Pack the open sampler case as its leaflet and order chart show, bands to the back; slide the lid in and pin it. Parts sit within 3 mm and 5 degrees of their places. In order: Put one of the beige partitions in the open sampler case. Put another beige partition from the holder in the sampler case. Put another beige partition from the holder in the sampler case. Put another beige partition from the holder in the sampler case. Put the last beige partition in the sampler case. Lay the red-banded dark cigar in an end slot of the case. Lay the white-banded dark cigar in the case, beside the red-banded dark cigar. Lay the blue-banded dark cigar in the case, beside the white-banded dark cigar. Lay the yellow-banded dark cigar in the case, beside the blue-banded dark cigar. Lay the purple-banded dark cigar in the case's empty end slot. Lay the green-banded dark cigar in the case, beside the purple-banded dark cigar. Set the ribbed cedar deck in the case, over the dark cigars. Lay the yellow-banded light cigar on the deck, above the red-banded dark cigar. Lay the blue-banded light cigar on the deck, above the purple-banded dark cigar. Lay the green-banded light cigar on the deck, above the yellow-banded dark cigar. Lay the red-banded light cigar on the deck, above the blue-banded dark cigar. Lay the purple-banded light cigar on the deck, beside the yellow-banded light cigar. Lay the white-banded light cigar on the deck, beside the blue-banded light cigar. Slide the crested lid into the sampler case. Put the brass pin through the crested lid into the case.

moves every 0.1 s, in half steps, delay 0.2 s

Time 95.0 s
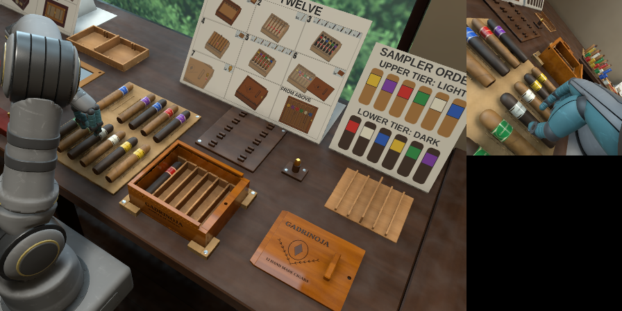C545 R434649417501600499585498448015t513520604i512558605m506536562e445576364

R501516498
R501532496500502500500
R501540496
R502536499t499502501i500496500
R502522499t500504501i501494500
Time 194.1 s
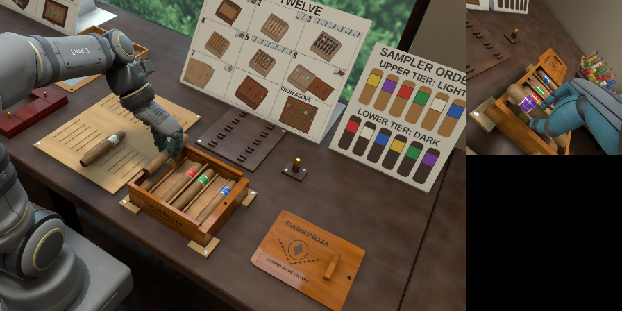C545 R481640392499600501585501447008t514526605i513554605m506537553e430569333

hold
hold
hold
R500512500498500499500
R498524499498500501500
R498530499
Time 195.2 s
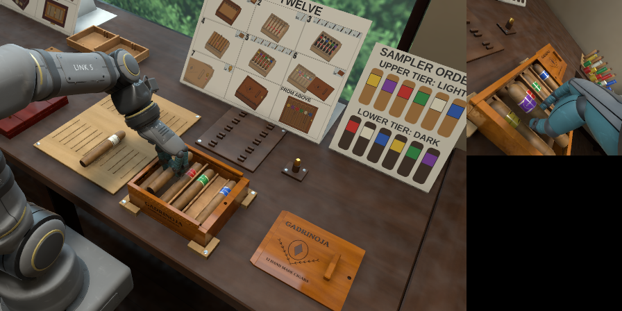C545 R483645386499600498585500448008t514525605i513554605m506537553e430569332

Rt500498500i500502500
Rt500497500i500503500
Ri500501500
hold
Rt500498500
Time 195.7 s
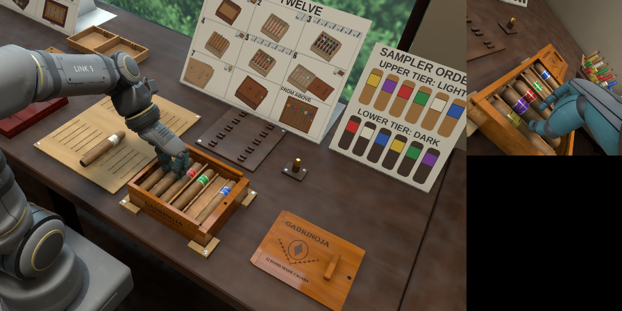C545 R483646386499600498586500448012t513523605i513557605m506537553e430569332

hold
R499482504
R494460507
R469452520t500498500m500499502
R439464538t499500500m500500505
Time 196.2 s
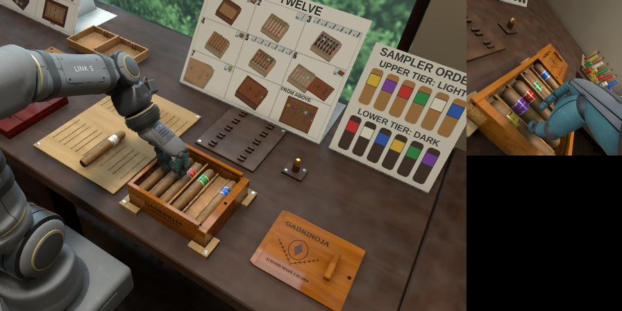C545 R483645387499600498586500448014t513521604i513558605m506537553e430569332

R413484556501502498500m500500505
R399500566m500500505
R394512569m500500505
R393520566m500500502
R395526567500500500500m500500502
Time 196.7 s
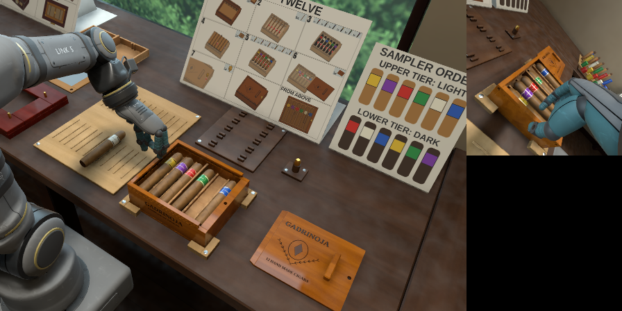C545 R470639394500600499585499448015t513520604i513558605m506537558e429569334

R395532565
R408538558501500498500
R424542546m500500501
R451534531
R474520517
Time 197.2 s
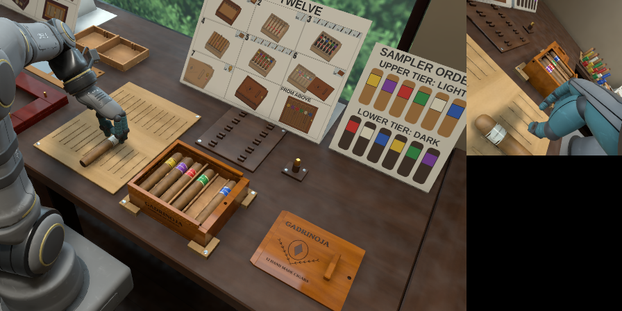C545 R448645408501600498585498448014t512520604i513558605m506537561e431569348

R492508506
hold
hold
hold
hold
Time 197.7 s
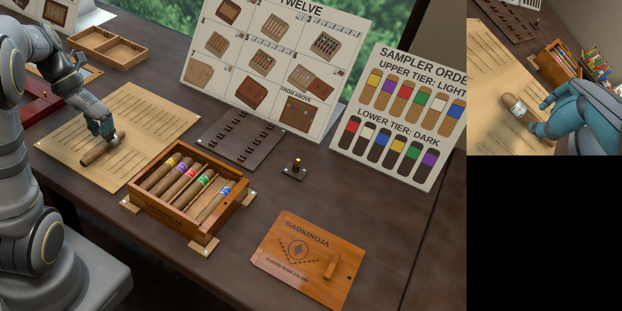C545 R442649412502600499585498448014t512520604i513558605m506537562e431571354

hold
hold
hold
hold
hold
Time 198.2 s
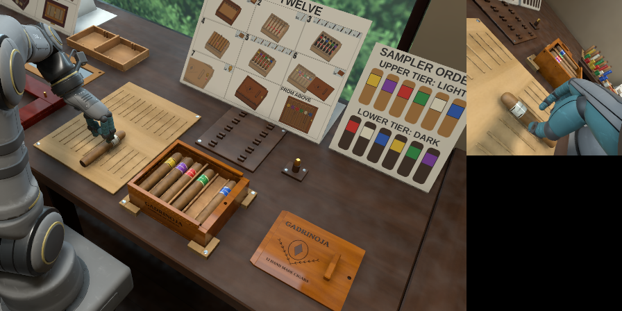C545 R442649412502600499585498448014t512520604i513558605m506537562e431571354

R503516497502502501500
R503534497502504501500
R503540497
R502536499t500503500i499498500
R502522499500500500500t500505500i499496500
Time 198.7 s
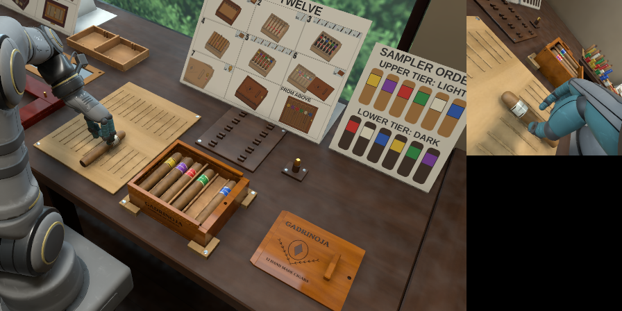C545 R442651412502600499585498447014t512520604i513558605m506537562e431571354

R502512499500498500500t500505500i500496500
Rt500505500i500495500
Rt500501500i500498500
R502500501t501505498i501495498m500500499
Rt501509497i502491497m500500497
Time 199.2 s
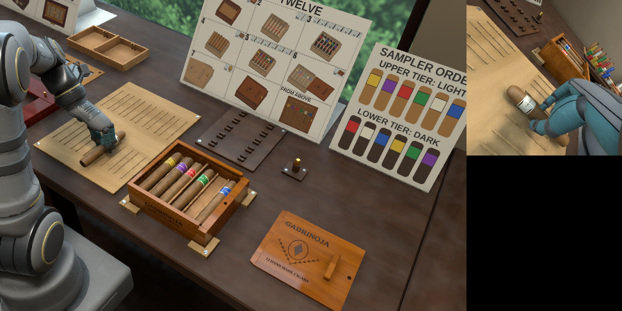C545 R442656411502600499585498447009t513524605i512555606m506537562e431571356

Rt501511497i502490497
Rm500500497
R507484496m500500497
R517460491
R543440475m500500497
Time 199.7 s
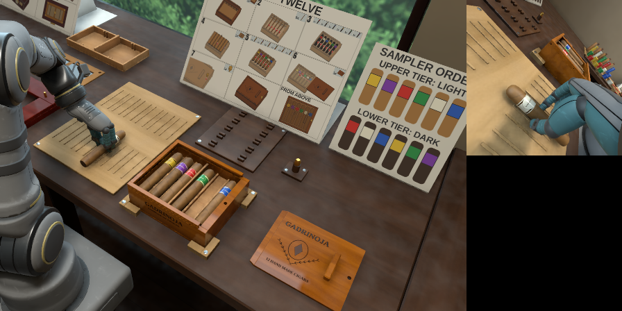C545 R442656411502600499585498447007t513525604i513554605m506537559e431571356

R573436457
R597442439499500502500
R612452431m500500498
R618458426
R620464425500500500500
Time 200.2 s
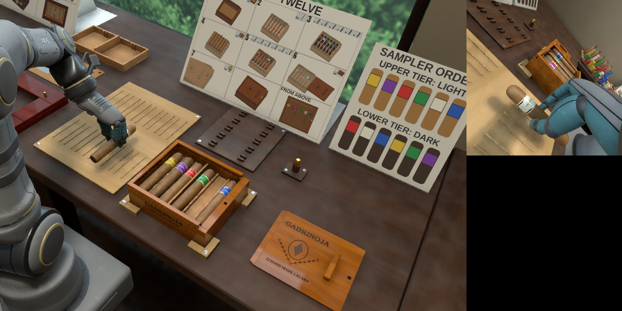C545 R452646406501600500585499447007t513525604i513554605m506537555e431569345

R620468425m500501499
R623472424
R623478424500502500500
R625486424
R615500430
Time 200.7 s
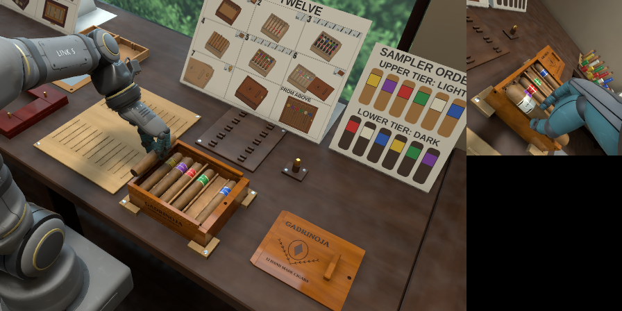C545 R476639391500600500585500447008t513525604i513554605m506538553e428569331

R599518440
R571526456
hold
hold
R507502498
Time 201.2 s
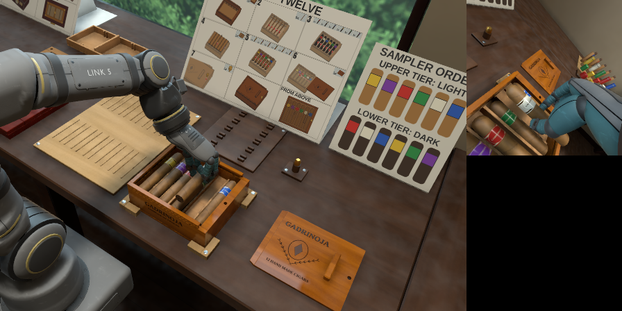C545 R498639377499600500584501446008t513525604i513554605m506538553e428569330

hold
hold
R499514502500502500500
R499526502498502501500
R499532502
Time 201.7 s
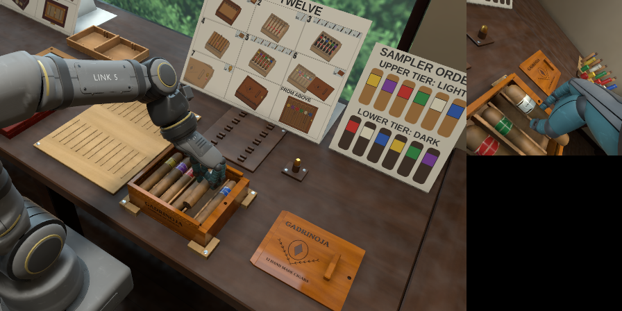C545 R500640376500600500584500446008t513525604i513554605m506538553e429569330

R499528502499502502500t501507498i500493498
R500518500500500500500t500502499i500497499
R500510500t500499500i500501500
R500504500500498500500t500499500i501501500
Rt500499500i500502500
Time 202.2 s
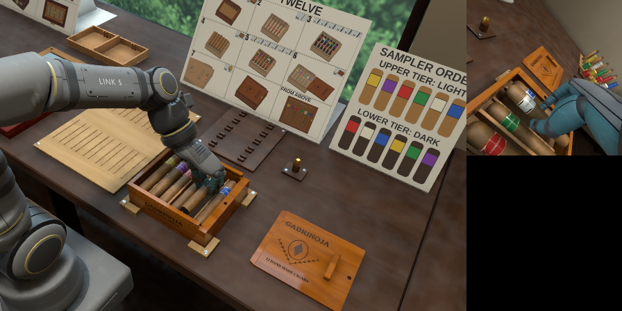C545 R500645376499600500584500445009t513525604i513554605m506538553e430569333

Rt500498500i500502500
Rt500497500i500503500
Ri500502500m500499502
Ri500501500m500499503
R502500501t500498500
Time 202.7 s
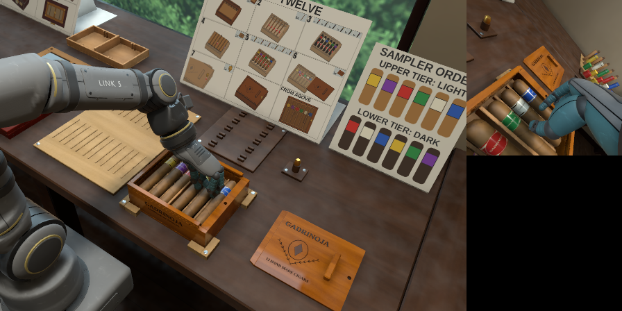C545 R500646376499600500584500446013t513522604i513557605m506538553e430569332

Rt500498500
hold
hold
hold
hold
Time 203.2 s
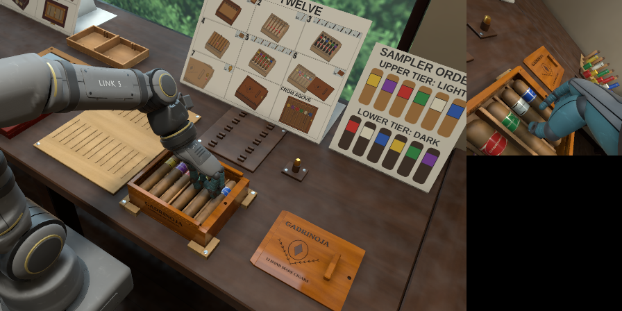C545 R500646376499600500584500446015t513520604i513558605m506537556e430569332

hold
Rt501499501
hold
hold
hold
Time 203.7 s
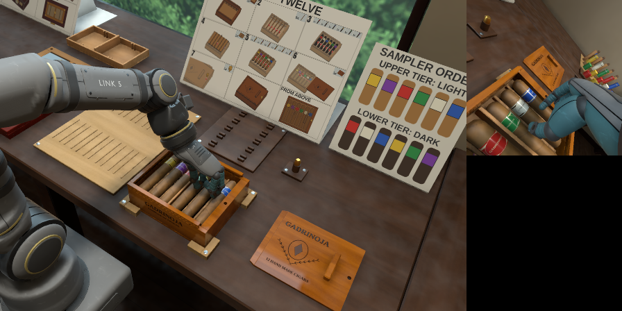C545 R500646376499600500584500446015t513520604i513558605m506537556e430569332

Rt500498500
hold
hold
hold
hold
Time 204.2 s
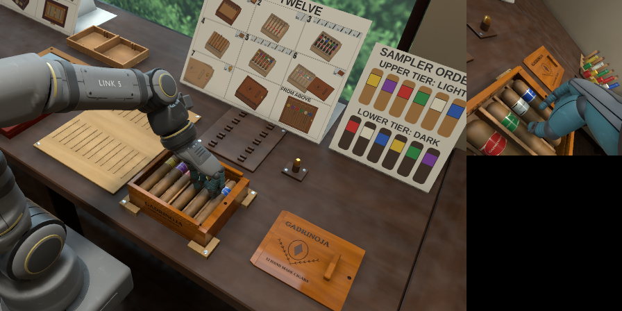C545 R500646376499600500584500446015t513520605i513558605m506537556e430569332

hold
hold
hold
hold
Rt500498500
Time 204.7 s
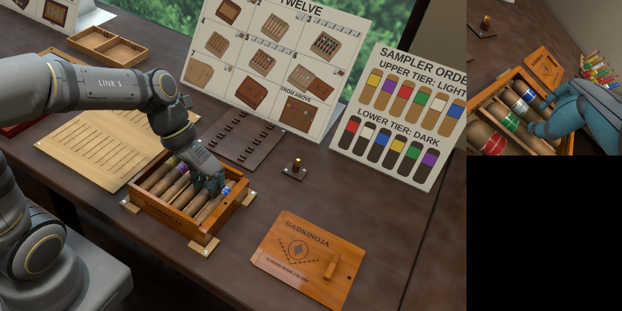C545 R500646376499600500584500446015t513520605i513558605m506537556e430569332

hold
hold
hold
hold
Rt500499500
